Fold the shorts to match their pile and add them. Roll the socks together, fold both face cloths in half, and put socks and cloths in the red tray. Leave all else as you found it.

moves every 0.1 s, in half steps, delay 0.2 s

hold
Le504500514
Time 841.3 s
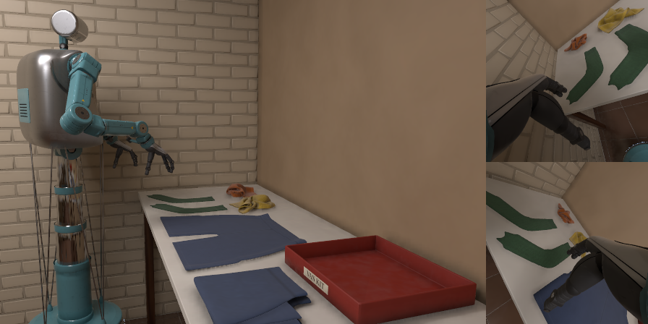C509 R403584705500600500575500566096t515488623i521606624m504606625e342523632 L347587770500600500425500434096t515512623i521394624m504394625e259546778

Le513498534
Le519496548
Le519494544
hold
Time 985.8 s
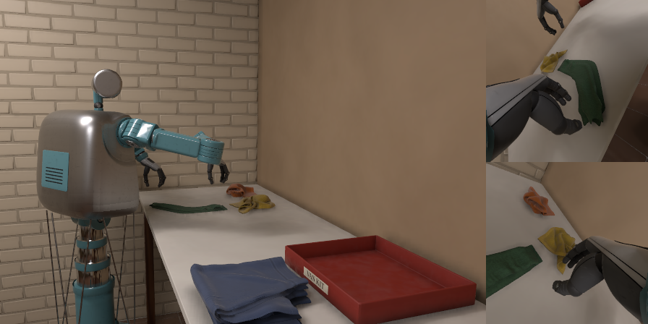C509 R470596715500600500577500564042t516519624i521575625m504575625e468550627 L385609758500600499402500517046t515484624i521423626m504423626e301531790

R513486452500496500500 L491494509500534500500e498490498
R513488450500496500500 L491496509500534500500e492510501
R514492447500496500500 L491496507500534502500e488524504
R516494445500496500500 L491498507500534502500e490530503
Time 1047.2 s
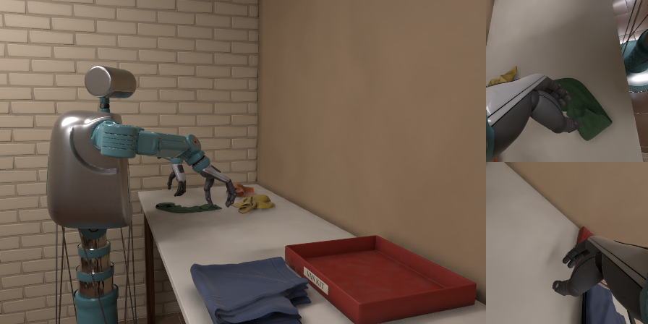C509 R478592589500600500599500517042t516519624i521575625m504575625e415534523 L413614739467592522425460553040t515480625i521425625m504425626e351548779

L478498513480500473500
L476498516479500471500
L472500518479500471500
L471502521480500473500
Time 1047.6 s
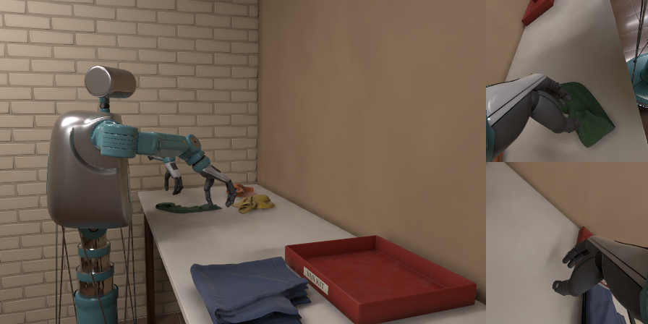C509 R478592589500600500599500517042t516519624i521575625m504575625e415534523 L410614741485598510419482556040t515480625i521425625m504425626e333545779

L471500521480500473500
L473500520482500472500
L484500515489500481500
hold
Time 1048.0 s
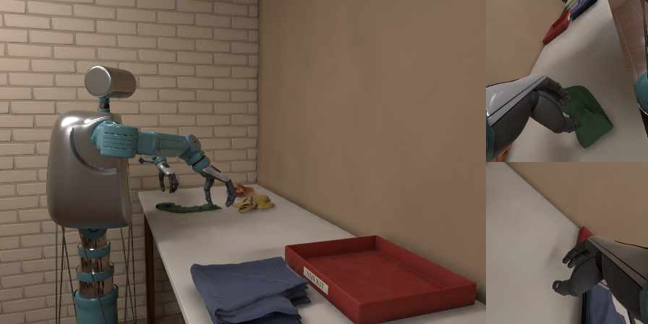C509 R478592589500600500599500517042t516519624i521575625m504575625e415534523 L405614745506600495418508557040t515480625i521425625m504425626e318540777

L500500500500500500500
hold
hold
L495512505t500497500i500503500m500503500
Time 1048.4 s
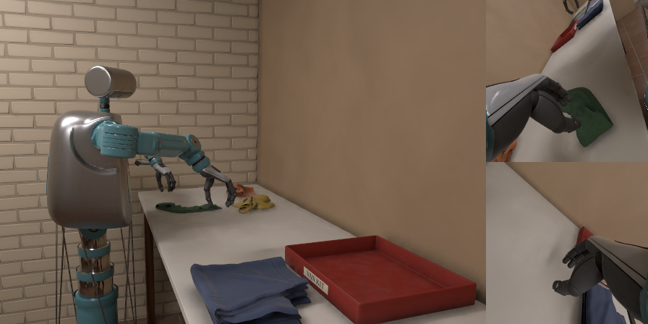C509 R478592589500600500599500517042t516519624i521575625m504575625e415534523 L403614746511599492419514556040t515480625i521425625m504425626e316539776

L489522510i500502500m500502500
L488526512t501488498i500507499m500504499
L488526512t500498500i500501500m500501500
L489526510t501491498i500506499m500504499
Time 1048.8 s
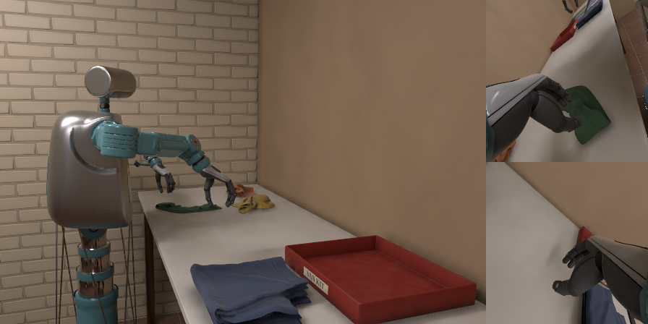C509 R478592589500600500599500517042t516519624i521575625m504575625e415534523 L402617748511599492419514557033t515476624i521429625m504428625e316539776

L491528509t500504500i500499500m500501500
L493528507
L495528505t499505501
L494528503
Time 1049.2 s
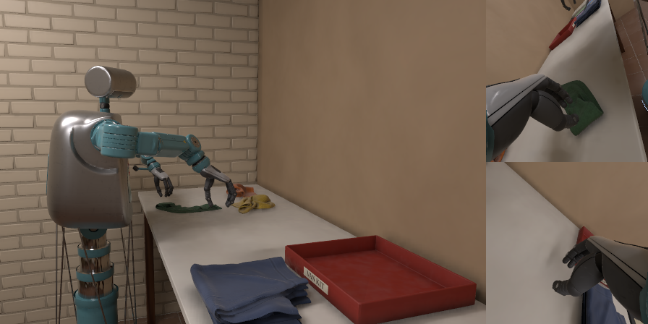C509 R478592589500600500599500517042t516519624i521575625m504575625e415534523 L400623750511599492419514557027t516473623i521431625m504430625e317540776

L494530503
L496530503
L498528500
L498518502
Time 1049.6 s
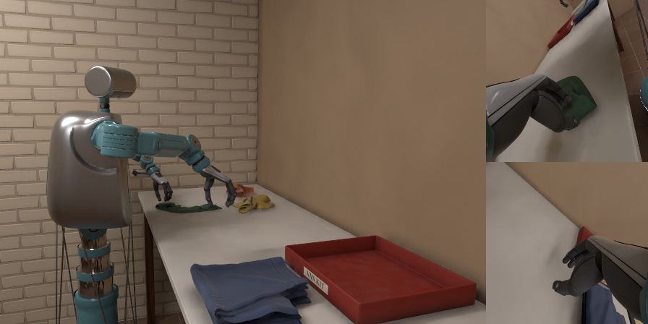C509 R478592589500600500599500517042t516519624i521575625m504575625e415534523 L399629750511599492419514557032t515476624i521430625m504430625e319542777

hold
L500500500
hold
hold
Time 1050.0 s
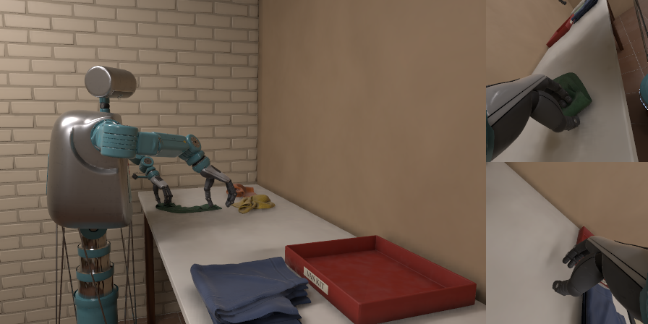C509 R478592589500600500599500517042t516519624i521575625m504575625e415534523 L398632751511599492419514557032t515476624i521430625m504430625e320543777

hold
L500502500
L500504500
L500506500
hold
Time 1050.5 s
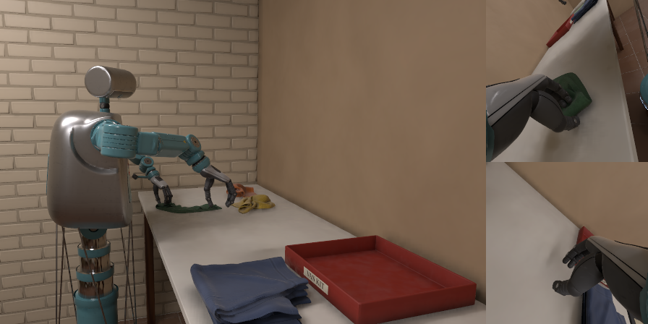C509 R478592589500600500599500517042t516519624i521575625m504575625e415534523 L399632751511599492419514557032t515476624i521430625m504430625e320543777

L500504500
L500504500
L502506500
hold
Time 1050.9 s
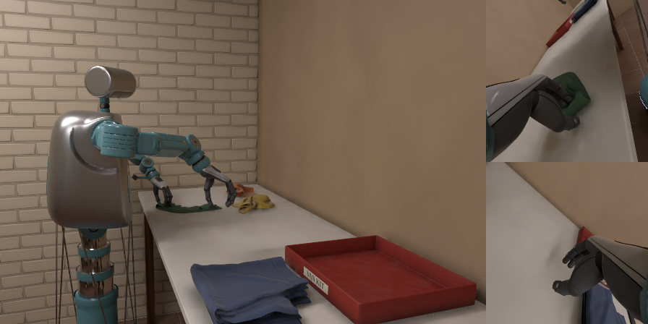C509 R478592589500600500599500517042t516519624i521575625m504575625e415534523 L399633751511599492419514557032t515476624i521430625m504430625e320544777

L500504500i500500501
Lm501499501
L500502500
hold
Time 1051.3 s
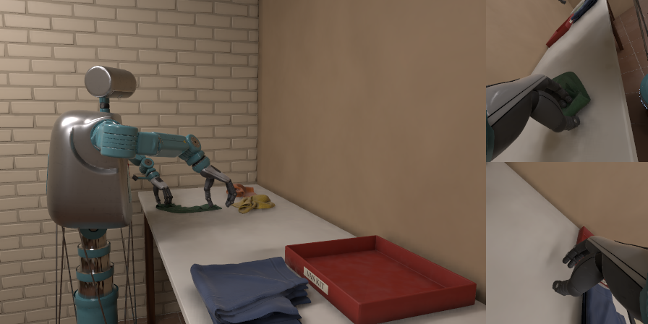C509 R478592589500600500599500517042t516519624i521575625m504575625e415534523 L399633750511599492419514557031t515476624i521430626m504430625e321544777

hold
Lt500497500i500504500m500502500
Lt500495500i500506500m499505500
Lt500495500i500506500
Lt500495500i500507499m500505500
Lt500496500i500507499m500505500
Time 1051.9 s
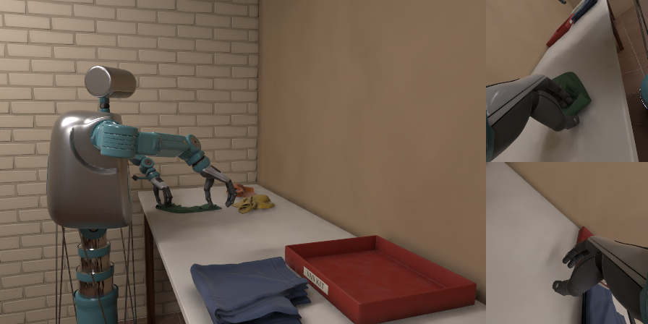C509 R478592589500600500599500517042t516519624i521575625m504575625e415534523 L399633750512599492419514557023t515472624i521434626m504434625e321544777

Lt500496500i500507499m500505500
Lt500496500m500505500
Lt500496500i500505500m500505500
Lt500495500i500505500m500505500
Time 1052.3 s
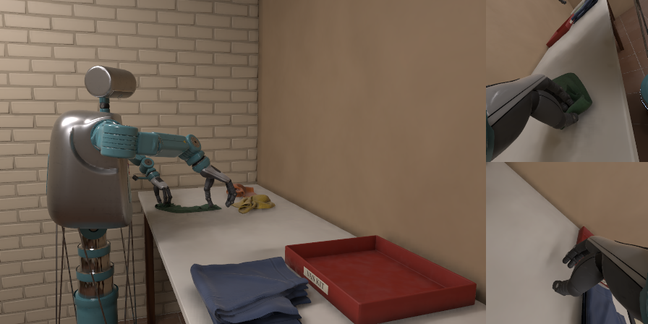C509 R478592589500600500599500517042t516519624i521575625m504575625e415534523 L399633750512599492419514557013t515468624i521440625m504439625e321544777

Lt500495500i500505500m500505500
Lt500494500i500507500m500505500
Lt500494500i500507500m500505500
Lt500493499i500509498m500506499
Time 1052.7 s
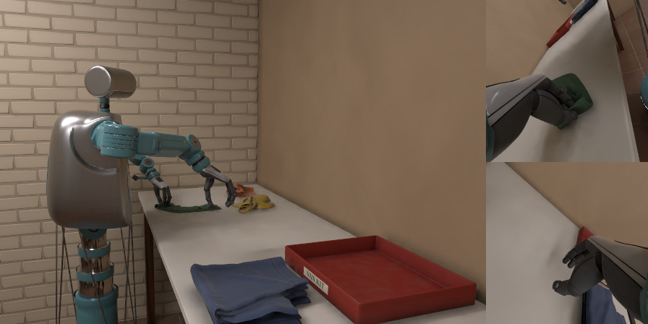C509 R478592589500600500599500517042t516519624i521575625m504575625e415534523 L399633750512599492419514557006t515464625i522444627m504444626e321544777

Lt500491499i499509497m500501499
L496504501t500490497i499507497m500503498
L496504501500498500500t502478492i498513495m501506497
Lt504468486i497519491m501510496
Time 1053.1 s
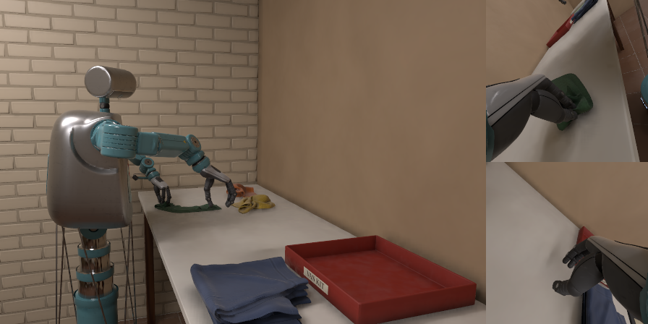C509 R478592589500600500599500517042t516519624i521575625m504575625e415534523 L399633750512599492419514557001t514464626i522450625m504446625e320544777

Lt504464483i497522489m501511495
hold
hold
hold
hold
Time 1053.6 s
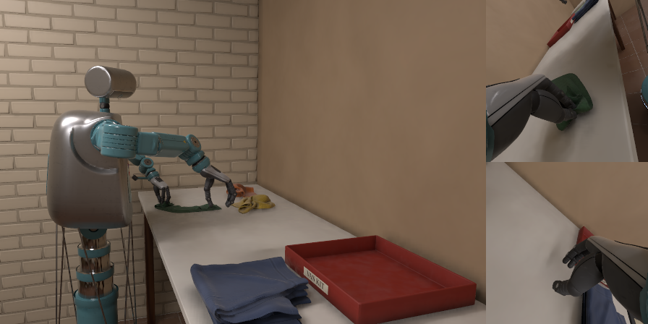C509 R478592589500600500599500517042t516519624i521575625m504575625e415534523 L399633750512599492418514556000t514463625i521450626m505448624e320544777

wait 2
L500494498505502509500
L502484498511502519500
L506478499516500524500t505466484
L506476499518500526500m500508496
L506478499518500526500
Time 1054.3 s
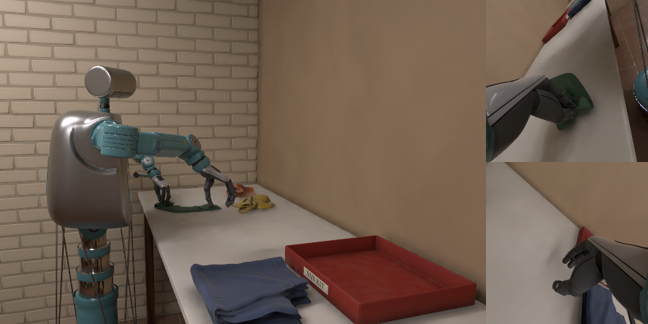C509 R478592589500600500599500517042t516519624i521575625m504575625e415534523 L399630750501600499418502557000t514462625i521450626m505449624e321544777

L506478499518500526500
L508478497518500524500
L509476495518500524500
L513476492516500526500
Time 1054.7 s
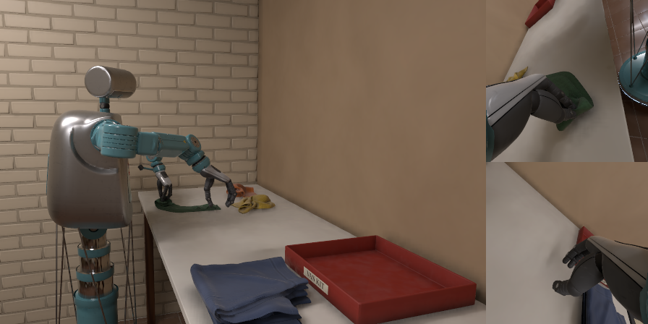C509 R478592589500600500599500517042t516519624i521575625m504575625e415534523 L399625750481597514420476556000t514462625i521450626m504449624e327545779

L515476490516500526500
L516480487518500524500
L518484487518500524500
L518488487518500526500
